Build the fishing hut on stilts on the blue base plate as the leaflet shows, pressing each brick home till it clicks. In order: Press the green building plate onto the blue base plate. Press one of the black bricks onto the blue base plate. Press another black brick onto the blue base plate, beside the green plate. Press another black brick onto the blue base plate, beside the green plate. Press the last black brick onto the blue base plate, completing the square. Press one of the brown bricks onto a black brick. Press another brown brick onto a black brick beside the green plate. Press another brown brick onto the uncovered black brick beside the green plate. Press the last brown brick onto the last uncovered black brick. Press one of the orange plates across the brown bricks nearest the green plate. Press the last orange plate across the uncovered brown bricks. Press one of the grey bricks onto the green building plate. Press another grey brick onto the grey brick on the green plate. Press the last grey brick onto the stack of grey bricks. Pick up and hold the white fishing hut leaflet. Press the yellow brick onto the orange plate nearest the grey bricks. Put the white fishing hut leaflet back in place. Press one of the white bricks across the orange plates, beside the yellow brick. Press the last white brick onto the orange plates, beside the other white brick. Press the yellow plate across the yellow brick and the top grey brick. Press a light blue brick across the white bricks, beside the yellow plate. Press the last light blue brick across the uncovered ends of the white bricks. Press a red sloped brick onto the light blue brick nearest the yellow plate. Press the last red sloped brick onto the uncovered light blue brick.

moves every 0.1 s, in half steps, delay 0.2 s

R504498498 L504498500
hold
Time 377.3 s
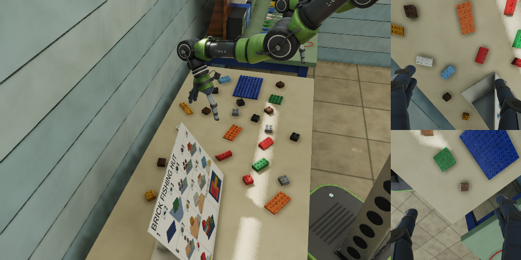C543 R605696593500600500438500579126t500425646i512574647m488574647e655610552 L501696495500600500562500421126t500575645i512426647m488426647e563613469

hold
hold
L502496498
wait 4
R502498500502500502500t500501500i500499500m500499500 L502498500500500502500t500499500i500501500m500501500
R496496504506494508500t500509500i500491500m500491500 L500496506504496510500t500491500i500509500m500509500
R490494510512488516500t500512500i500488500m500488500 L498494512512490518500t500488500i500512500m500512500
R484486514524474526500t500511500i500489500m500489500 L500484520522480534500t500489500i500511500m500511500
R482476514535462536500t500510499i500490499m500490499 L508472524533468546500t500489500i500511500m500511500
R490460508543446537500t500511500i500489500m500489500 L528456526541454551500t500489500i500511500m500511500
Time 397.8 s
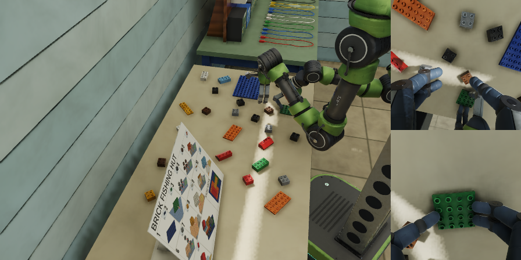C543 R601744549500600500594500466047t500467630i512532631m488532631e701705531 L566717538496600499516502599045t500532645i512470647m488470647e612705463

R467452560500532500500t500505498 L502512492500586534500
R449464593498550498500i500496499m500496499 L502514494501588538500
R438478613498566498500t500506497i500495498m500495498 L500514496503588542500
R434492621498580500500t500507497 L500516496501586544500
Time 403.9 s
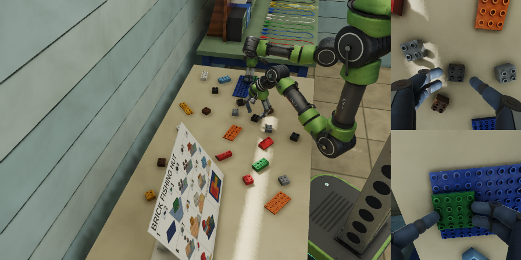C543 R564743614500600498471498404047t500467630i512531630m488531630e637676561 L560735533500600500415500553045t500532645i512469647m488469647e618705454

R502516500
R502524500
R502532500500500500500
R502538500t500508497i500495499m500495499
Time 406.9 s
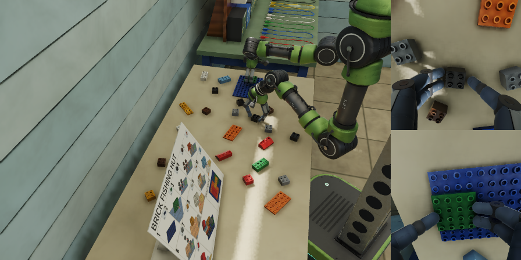C543 R564744614500600498471498404048t500467628i512532629m488532629e636676561 L560741534500600500415500553030t500524645i512477647m488477647e619705453

R504494498 L504498498t500478491i500519494m500519494
R504480498500502500500 Lt500478491i500518494m500518494
R506462496502508502500 Lt500479492
R520444486502528512500t500500501i500500501m500500501 Lt500480492
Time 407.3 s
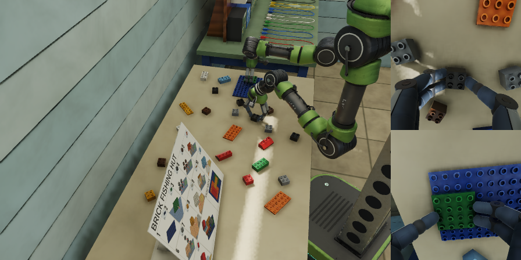C543 R564743614500600498471498404050t500466629i512533630m488533630e637676561 L560741534500600500416500554026t500521644i512478646m488478646e619705453

R538440475500552522500 L502496498
R550450467498572534500i500500502m500500502 L502482498
R552464465497580544500t500499501 L500468506500498500500
R548480465497582552500 L493456538500496500500
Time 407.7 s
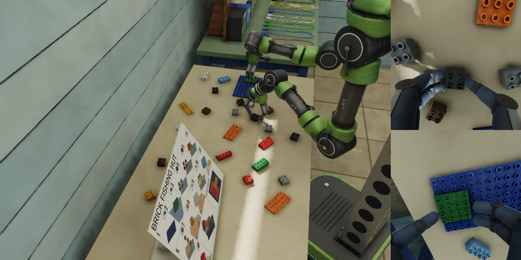C543 R568734612491600500452495412050t500466630i512533631m488533631e644684558 L560740534500600500416500554026t500521644i512478646m488478646e619705453

R544488469495580556500 L483456576500490498500
R542492469493578560500 L474466612498486496500
R540492471491576560500 L468480634498480496500
R540492469485578558500 L464490643498476496500
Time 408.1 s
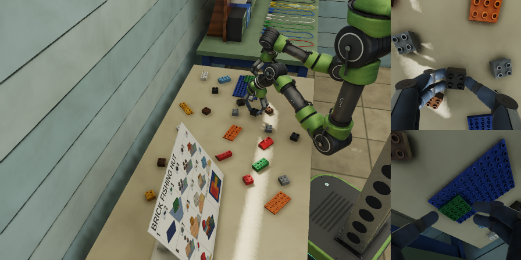C543 R575730606461592510421473445051t500465631i512533632m488533632e660695552 L558733542501600500414501551026t500521644i512478646m488478646e612705465

R540490469481578556500 L466494642498476498500
R542490467475580552500 L466496636500478498500
R542488467469580548500 L470502626500480498500
R540488467463580543500 L473512602500484498500
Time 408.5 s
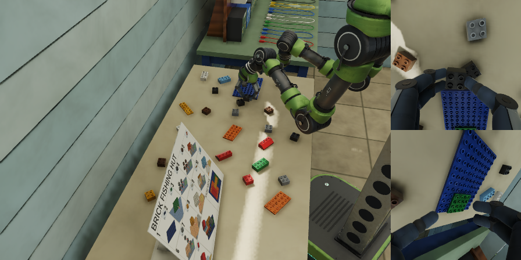C543 R581728601440575527421440489051t500465631i512533632m488533632e675702544 L551732568504600498408504538026t500521644i512478646m488478646e601698490

R540490467459580539500 L481522578500488498500
R538490467454580533500 L491528546
R540488465450580529500 L496526520
R538486467448580523500 L500518502
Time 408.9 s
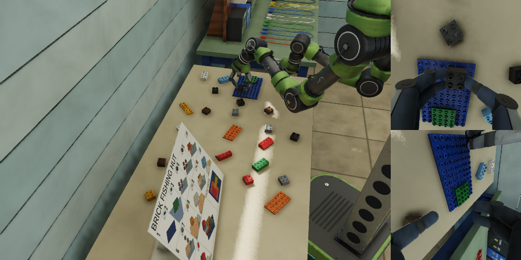C543 R588726596439567542446425539051t500465631i512533632m488533632e685704539 L547734586506600497405506529026t500521644i512478646m488478646e595690504

R538486467446580519500 L500508498502500502500
R538488467444580513500
R540486467442580509500
R542484467442580503500
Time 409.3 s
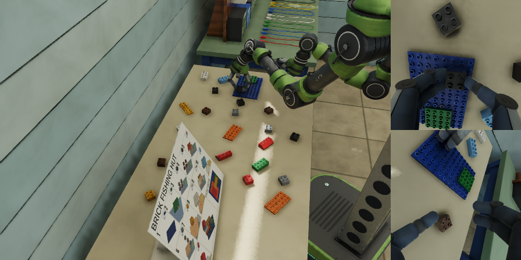C543 R595724590452573548487440579051t500465631i512533632m488533633e689705537 L547737587505600498404506529026t500521644i512478646m488478646e596690504

R544484467442580499500
R548482465444582495500
R549482463446582491500
R553482463450584489500
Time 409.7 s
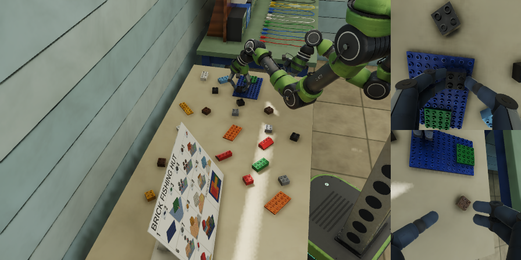C543 R603722584472588537531472591051t500465631i512533632m488533633e689705537 L547737587505600498404505529026t500521644i512478646m488478646e596690504

R553482461454586489500
R553482463460586491500
R549482463466582492500
R544486467474572496500
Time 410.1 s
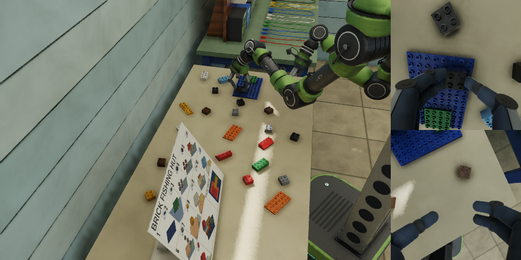C543 R612719578493598517573493568051t500465631i512533632m488533633e692705536 L547738587505600498404505529026t500521644i512478646m488478646e596690504

R536488471480560498500
R526492480486544500500
R518494488492530500500
R510498492496516500500
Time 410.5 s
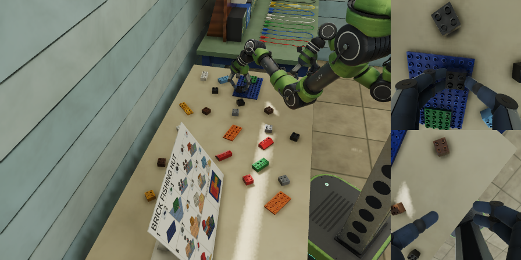C543 R620716572499600503595500531051t500465631i512533632m488533633e697705532 L547737587505600498404505529026t500521644i512478646m488478646e596690504

hold
hold
hold
hold
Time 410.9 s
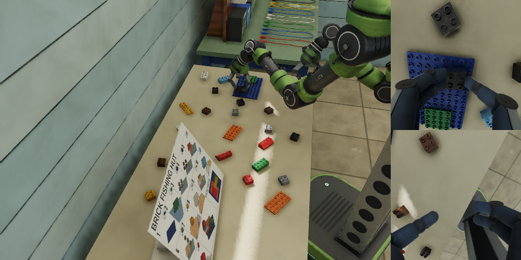C543 R622716571500600500598500522051t500465631i512533632m488533633e699705531 L547737587505600498404505529026t500521644i512478646m488478646e596690504

hold
L502498496
L504496494
hold
L502496496
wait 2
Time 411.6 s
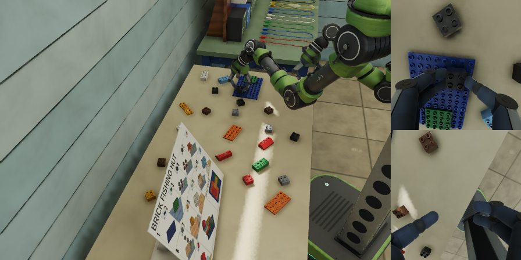C543 R622716571500600500598500522051t500465631i512533632m488533633e699705531 L547737586505600498404505529026t500521644i512478646m488478646e596691504

hold
Rt500496505i500504504m500504504
Rt500483513i500516512m500516512
Rt500470514i500530514m500530514
Rt500467509i500534509m500534509
hold
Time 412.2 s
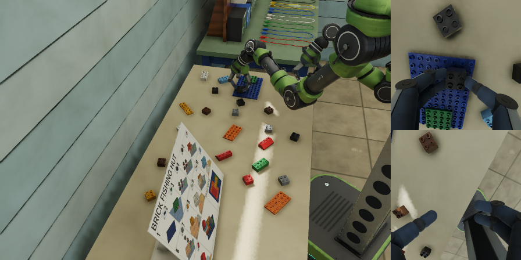C543 R622716571500600500598500522073t500454640i512544641m488544641e699705531 L547737586505600498404505529026t500521644i512478646m488478646e596691504

Ri500511500m500511500
Rt500496499
Ri500501500m500501500
Rt500502500i500497500m500497500 L502500498
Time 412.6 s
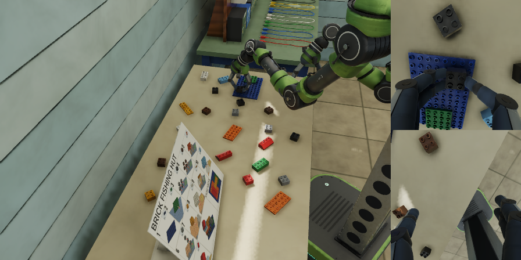C543 R622716571500600500598500522126t500425646i512574647m488574647e699705531 L547737586505600498404505529026t500521644i512478646m488478646e596691504

Rt500512500i500488500m500488500 L500504498500502500500
L500510500502504502500
Rt500510499i500490499m500490499 L498512500
Rt500501500i500500499m500501500 L498510498
Rt500509501i500493501m500493501 L500504496
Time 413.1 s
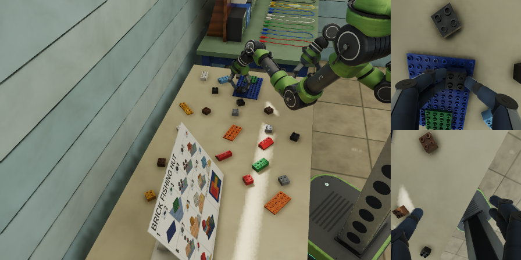C543 R622716571500600500598500522107t500437646i512562647m488562647e699705531 L547739587504600499405505530026t500521644i512478646m488478646e596691503

Rt500504500i500496500m500496500 L504502496
Rm500497499
Rt500498499i500501499m500502499 L506502500
Rt500509500i500494500m500494500 L504502502
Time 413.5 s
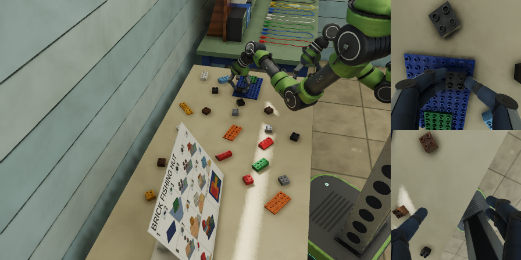C543 R622716571500600500598500522097t500442646i512557647m488557647e699705531 L547739587504600499405504530026t500521644i512478646m488478646e596691503

Rt500501500i500499500m500498500
Rt500499500m500499500 L500502502
R500498500i500502500 L498502500
L498504498
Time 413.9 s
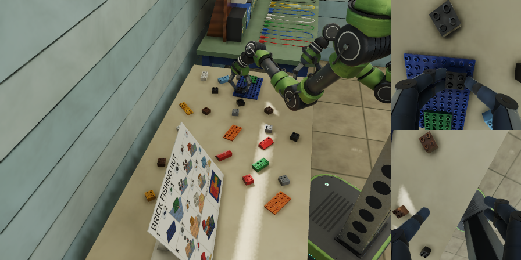C543 R622716571500600500598500522093t500444646i512555647m488555647e699705531 L547739587504600499405504530026t500521644i512478646m488478646e596691503

L500506496
L502512496
L502518496
L502522496t500481493i500518494m500518494
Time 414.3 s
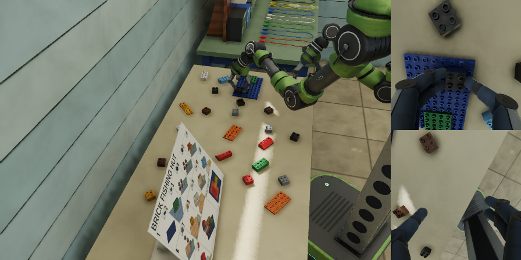C543 R622716571499600500598501522096t500443646i512556647m488556647e698705531 L547739587504600499405504530026t500521644i512478646m488478646e596691503

L502522496
L502522496
Lt500480492
hold
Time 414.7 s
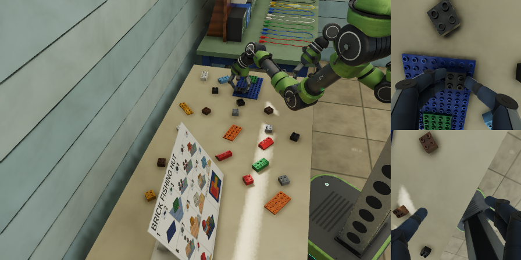C543 R622716571499600500598501522096t500443646i512556647m488556647e698705531 L547740587503600500405503530025t500521644i512478646m488478646e596691503

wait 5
R498500500
hold
hold
hold
Rt500507500i500493500m500493500 L502512496t500489497i500510498m500510498
Rt500511500i500489500m500489500 L502502496t500499500i500501500m500501500
Rt500511500i500489500m500489500 L502500496t500501500i500499500m500499500
